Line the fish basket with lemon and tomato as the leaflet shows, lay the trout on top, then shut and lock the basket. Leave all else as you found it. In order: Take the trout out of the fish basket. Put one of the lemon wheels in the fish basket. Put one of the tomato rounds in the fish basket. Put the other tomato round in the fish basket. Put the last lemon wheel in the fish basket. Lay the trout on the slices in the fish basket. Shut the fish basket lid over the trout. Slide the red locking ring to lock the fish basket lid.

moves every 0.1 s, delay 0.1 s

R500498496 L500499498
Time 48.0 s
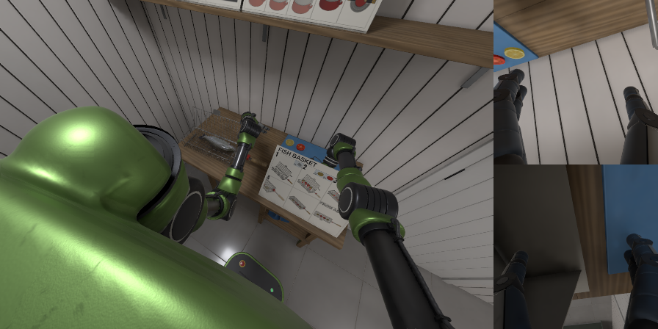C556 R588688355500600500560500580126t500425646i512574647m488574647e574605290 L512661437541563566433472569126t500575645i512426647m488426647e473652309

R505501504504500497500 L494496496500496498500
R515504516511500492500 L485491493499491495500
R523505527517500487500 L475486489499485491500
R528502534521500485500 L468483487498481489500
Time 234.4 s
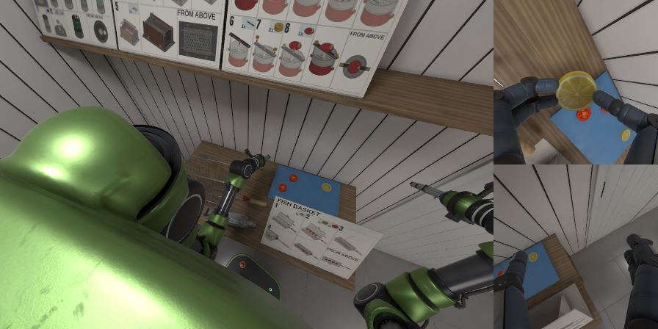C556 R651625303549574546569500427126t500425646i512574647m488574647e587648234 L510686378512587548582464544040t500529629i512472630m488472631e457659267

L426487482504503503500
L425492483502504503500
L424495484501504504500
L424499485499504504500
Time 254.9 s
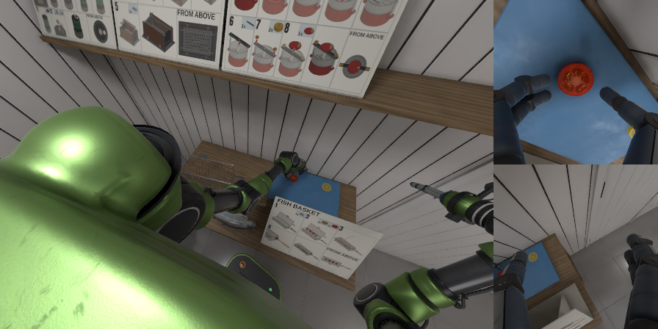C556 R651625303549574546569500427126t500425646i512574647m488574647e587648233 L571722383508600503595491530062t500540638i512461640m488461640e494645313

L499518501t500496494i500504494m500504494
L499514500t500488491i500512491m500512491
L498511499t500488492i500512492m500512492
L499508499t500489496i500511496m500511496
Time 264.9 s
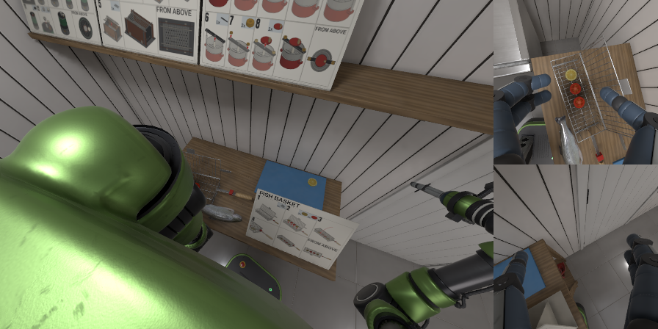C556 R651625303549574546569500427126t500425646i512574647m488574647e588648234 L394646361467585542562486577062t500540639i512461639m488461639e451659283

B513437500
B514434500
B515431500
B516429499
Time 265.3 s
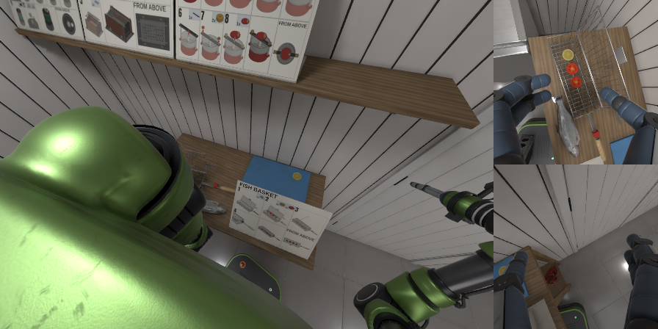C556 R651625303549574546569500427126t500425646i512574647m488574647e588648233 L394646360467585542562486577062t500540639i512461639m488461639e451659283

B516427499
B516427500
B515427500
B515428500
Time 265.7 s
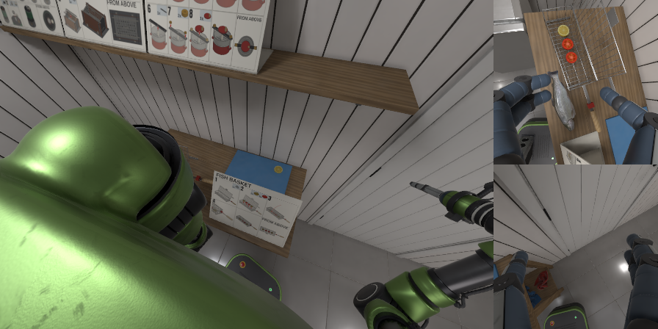C556 R651625303549574546569500427126t500425646i512574647m488574647e588648233 L393646361467585541562486577062t500540639i512461639m488461639e450659283

B515430500
B515432500
B514435499
B513438499
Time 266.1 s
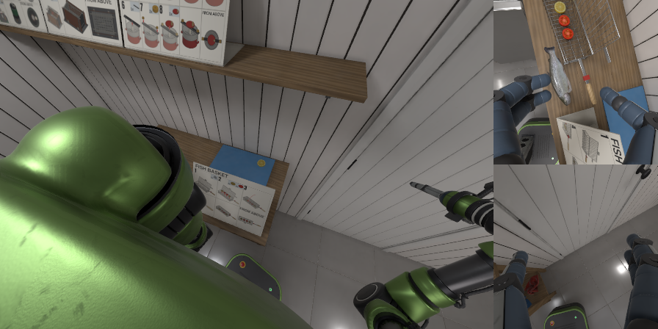C555 R651625303549574546569500427126t500425646i512574647m488574647e587648234 L393646361467585542562486577062t500540639i512461639m488461639e450659284

B512443500
B511448500
B510453500
B509458500
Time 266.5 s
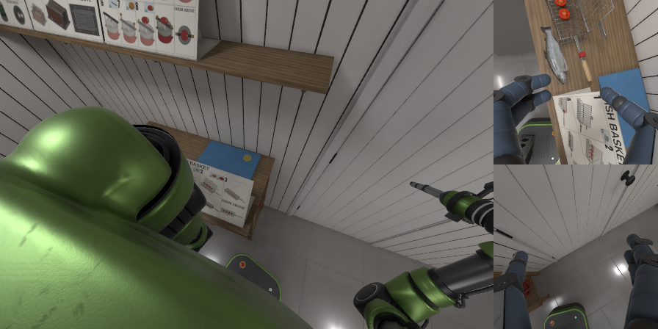C555 R651625303549574546569500427126t500425646i512574647m488574647e587648234 L393646361467585542562486577062t500540639i512461639m488461639e449659284

B508465500
B506472500
B504479500
B503486500
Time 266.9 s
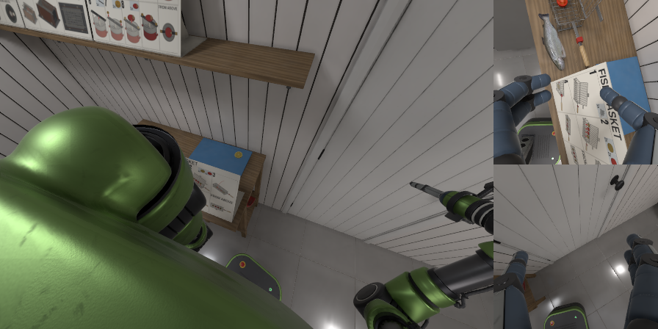C555 R651625303548574546569501427126t500425646i512574647m488574647e586648234 L393646361467585542562486577062t500540639i512461639m488461639e449659284

B502493499
B504496496
B511493487
B522486476
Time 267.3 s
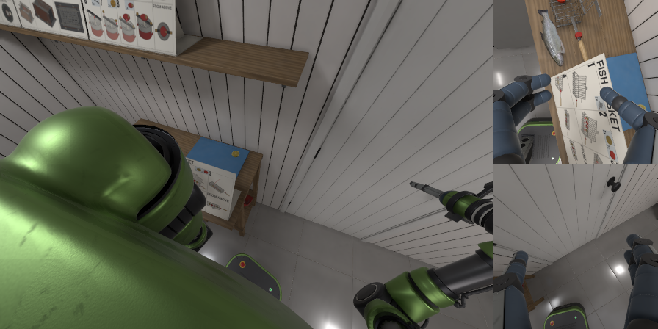C555 R651625303549574546569500427126t500425646i512574647m488574647e587648234 L393646361467585542562486577062t500540639i512461639m488461639e450659284

B533479464
B541473454
B548468446
B552464441
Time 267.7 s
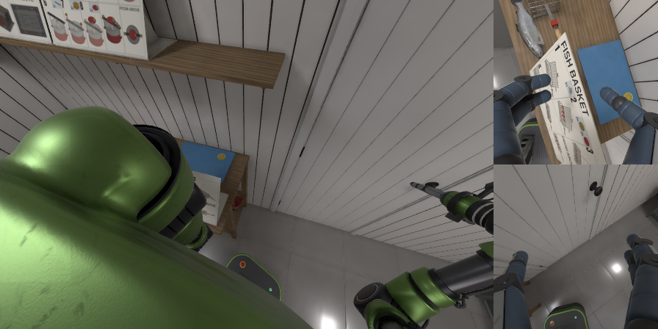C555 R652624303549574546568500427126t500425646i512574647m488574647e591648234 L395647361468585542562486577062t500540639i512461639m488461639e454659284

B555463438
B554463438
L497499496501500500500 B552465440
B547467445
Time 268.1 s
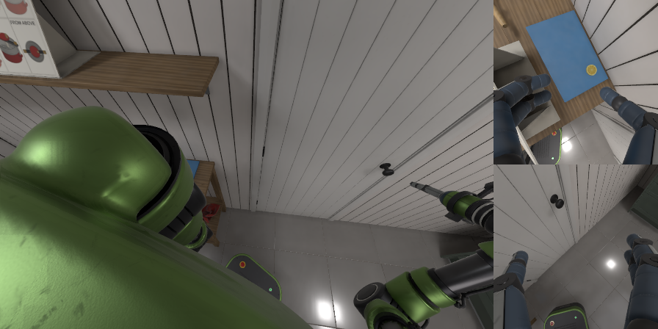C556 R651625303549574546569500427126t500425646i512574647m488574647e587648233 L393646360467585541562487577062t500540639i512461639m488461639e450659283

B541472453
B533478462
L497500498 B524485473
B514492485
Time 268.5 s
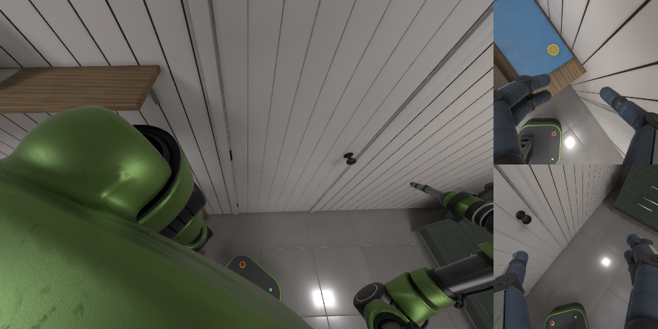C556 R650625303548574546569500427126t500425646i512574647m488574647e586648233 L392646360467584542562486577062t500540639i512461639m488461639e448659282

hold
hold
hold
hold
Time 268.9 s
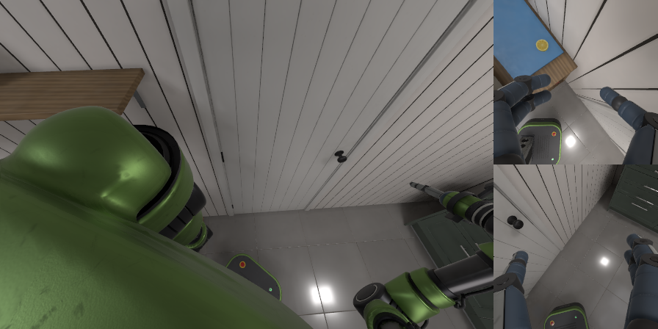C556 R650625303549574546569500427126t500425646i512574647m488574647e587648233 L392646360467585542562486577062t500540639i512461639m488461639e450659283

hold
hold
hold
hold
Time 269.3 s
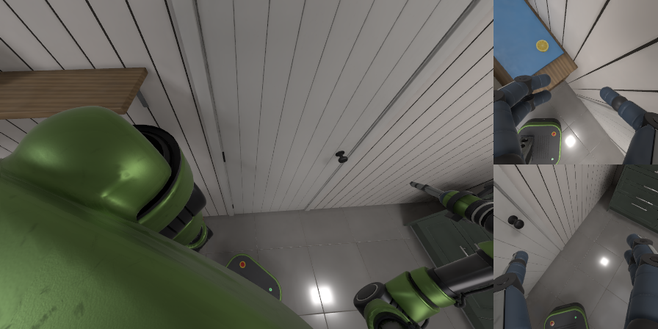C556 R651625303549574546569500427126t500425646i512574647m488574647e588648234 L393646361467585542562486577062t500540639i512461639m488461639e451659283

hold
hold
hold
hold
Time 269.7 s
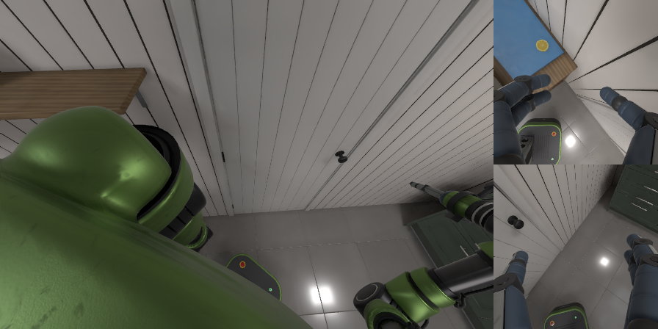C556 R651625303549574546569500427126t500425646i512574647m488574647e588648234 L393646360467585542562486577062t500540639i512461639m488461639e451659283

hold
hold
L490510499502495500500
L478522500504489499500
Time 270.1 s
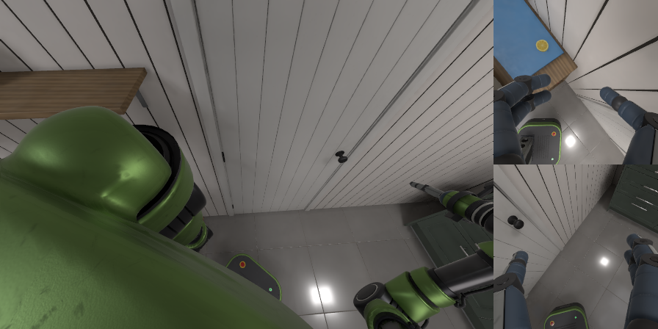C556 R651625303549574546569500427126t500425646i512574647m488574647e588648234 L393646361467585542562486577062t500540639i512461639m488461639e450659283

L464536501506483497500
L456544503507480495500
L450549505507477493500
L447552506506477491500
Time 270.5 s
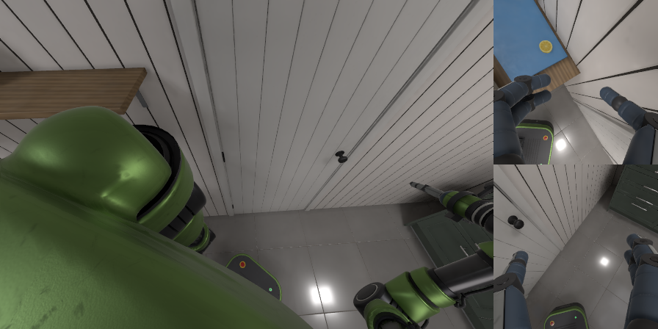C556 R651625303549574546569500427126t500425646i512574647m488574647e588648234 L385655361464584541551481584062t500540639i512461639m488461639e453659281

L446554508504477489500
L447555508503477487500
L449556508501478486500
L450556508499478485500
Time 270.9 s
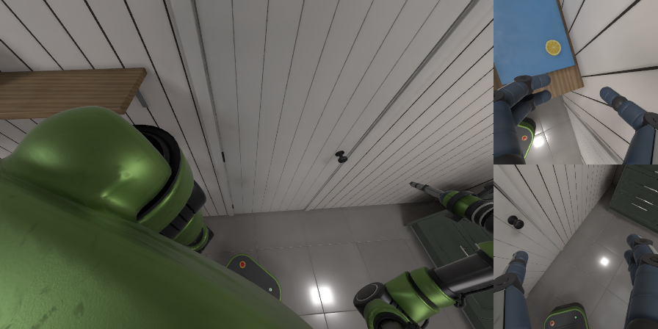C556 R651625303549574546569500427126t500425646i512574647m488574647e588648234 L369671364464586537527472592062t500540639i512461639m488461639e451659282

L453557508498479484500
L456558508496480483500
L459559508495481483500
L461559507494481482500
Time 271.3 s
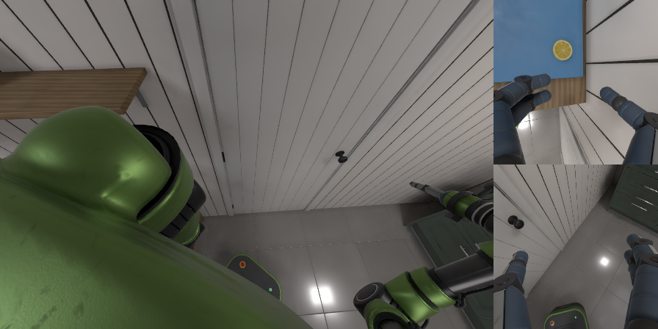C556 R651625303549574546569500427126t500425646i512574647m488574647e588648234 L355689366472592528501471596062t500540639i512461639m488461639e442657288

L463561506493482482500
L465561506492482483500
L469557505491484484500
L475550503492487486500
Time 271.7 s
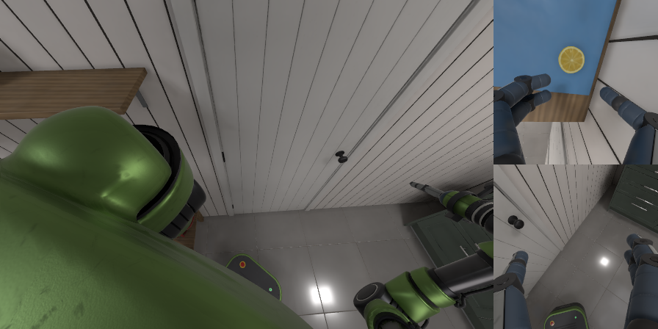C556 R651625303549574546569500427126t500425646i512574647m488574647e588648234 L343708368486598517478480596062t500540639i512461639m488461639e428651296

L484534501494491491500
L492518500497495495500
hold
hold
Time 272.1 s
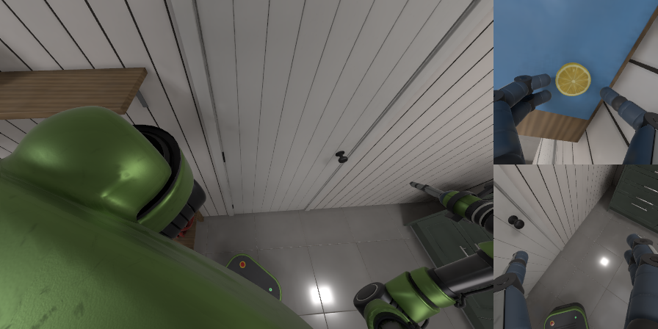C556 R651625303549574546569500427126t500425646i512574647m488574647e588648233 L338721369497600509465491593062t500540639i512461639m488461639e416643303

hold
hold
L500507498
L501515498
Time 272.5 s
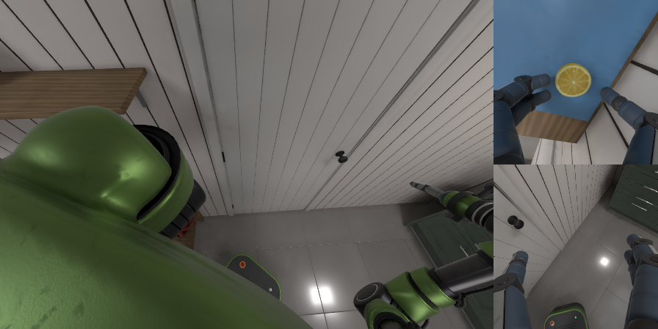C556 R651625303549574546569500427126t500425646i512574647m488574647e588648234 L337721369497600508465491593062t500540639i512461639m488461639e415643304

L501519498
L501518498t500496494i500505494m500505494
L500514498t500488491i500512491m500512491
L501511498t500488492i500512492m500512492
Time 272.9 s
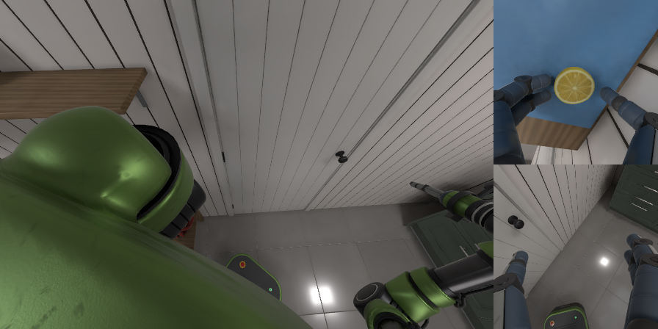C556 R651625303549574546569500427126t500425646i512574647m488574647e588648233 L338726369497600508465491593060t500539638i512462638m488462638e414641305

L500507498t500489495i500510496m500510496
L500505499t500502501i500498501m500498501
L501505498t500500501i500498501m500498501
Lm500499500
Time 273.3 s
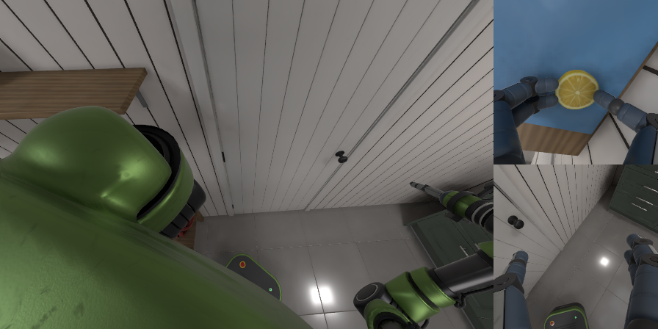C555 R651625303549574546569500427126t500425646i512574647m488574647e588648234 L337729369497600509465491593041t500530630i512472631m488472631e412640306

Lt500493497i500507497m500507497
Lt500492497m500508497
L501504498t500492496
Li500507498
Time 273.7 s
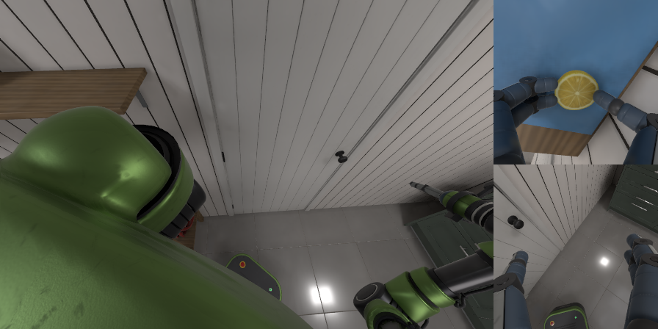C556 R651625303549574546569500427126t500425646i512574647m488574647e588648234 L337729370496599509465490593041t500529629i512471631m488471631e412640306

L502501498t500492497m500507498
L502489498500500501500
L504474498501502503500
L508454498505505508500
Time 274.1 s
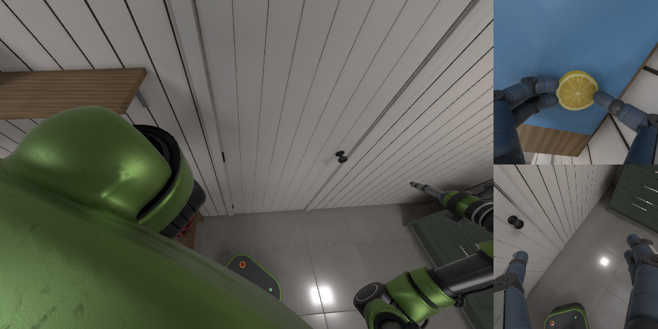C556 R651625303549574546569500427126t500425646i512574647m488574647e588648234 L337729369497600509465490593040t500529629i512473631m488472631e412640306

L515438497508508513500
L523429496511511517500
L528426496511513519500
L533427496510514519500
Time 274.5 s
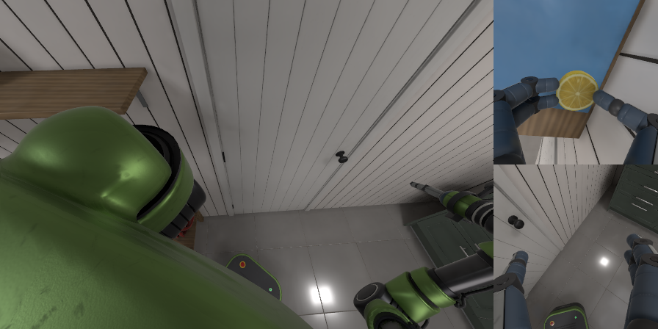C556 R651625303549574546569500427126t500425646i512574647m488574647e588648233 L341714369486598516472481594039t500529629i512473631m488472631e425650298

L536429497509515519500
L540432498508515518500
L543434498507516517500
L547436499505516516500
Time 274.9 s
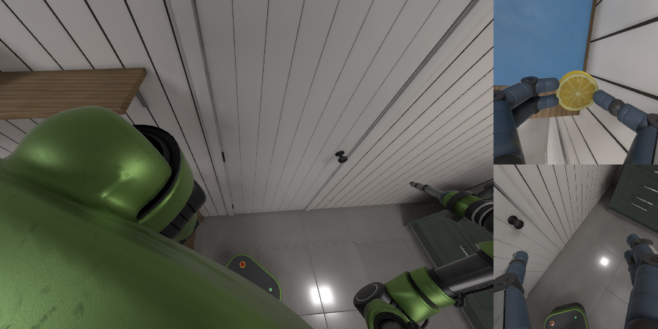C556 R651625303549574546569500427126t500425646i512574647m488574647e588648234 L350692369470591528492468594039t500529629i512473631m488472631e439656289

L550438498503516514500
L552439499501517512500
L553441499499518510500
L553442499497519508500
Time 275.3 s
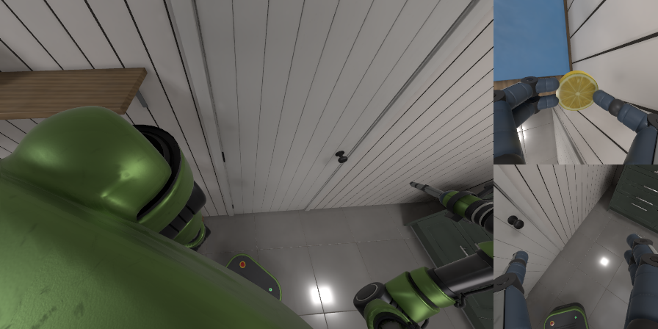C556 R651625303549574546569500427126t500425646i512574647m488574647e588648234 L364673369462584538513465593039t500529629i512473631m488472631e449659283

L552443499495519505500
L546447499493518503500
L538453499493516500500
L525467498494511499500
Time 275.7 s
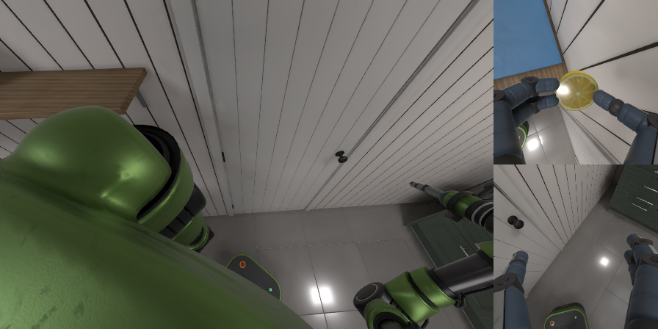C556 R651625303549574546569500427126t500425646i512574647m488574647e588648234 L380655369463583542533470590039t500529629i512473631m488472631e451659283

hold
hold
hold
hold
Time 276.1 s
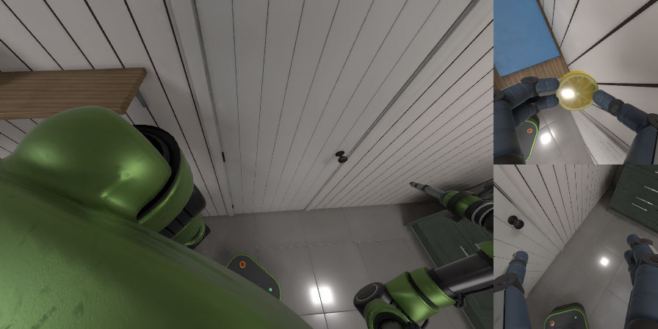C556 R651625303549574546569500427126t500425646i512574647m488574647e588648233 L387647369467585540541474588039t500529629i512473631m488472631e448658286

hold
hold
B494503504
B484509510
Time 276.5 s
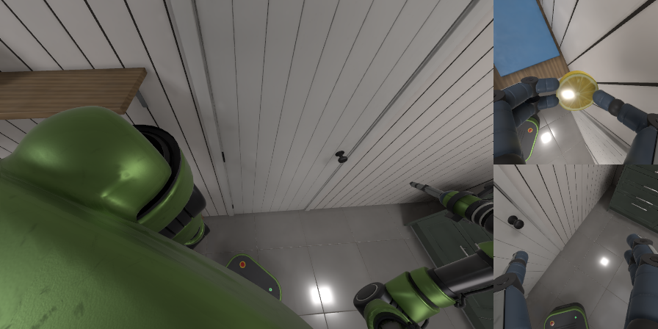C556 R651625303549574546569500427126t500425646i512574647m488574647e588648234 L387647369467586540541474587039t500529629i512473631m488473631e448658287

B472515516
B462521522
B452525528
B446529532
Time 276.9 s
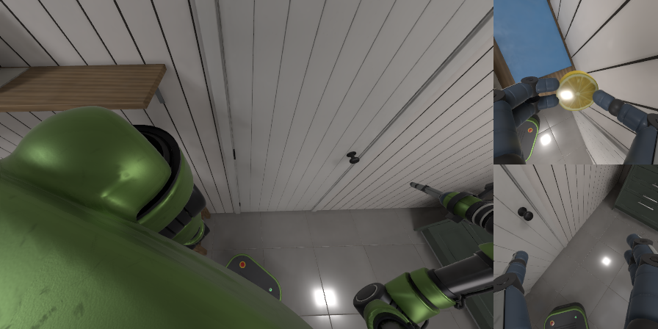C556 R649625302548574546569500427126t500425646i512574647m488574647e588648232 L385647368467585540541475588039t500529629i512473631m488473631e448658287

B442531534
B441531535
B442530534
B446528532
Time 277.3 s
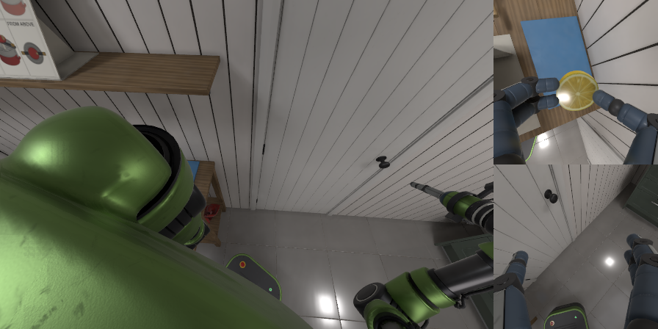C556 R651624303549574546569500427126t500425646i512574647m488574647e592648233 L387648369468586540541474587039t500529629i512473631m488473631e452658288

B453525528
B461520524
B472515517
B483509510
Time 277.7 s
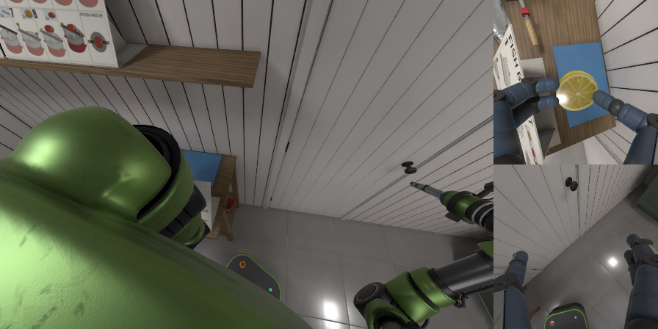C555 R652624303549574546569500427126t500425646i512574647m488574647e592648234 L388647370468586541541474587039t500529629i512473631m488473631e452658288

B493505504
B496507504
B492515506
B485525510
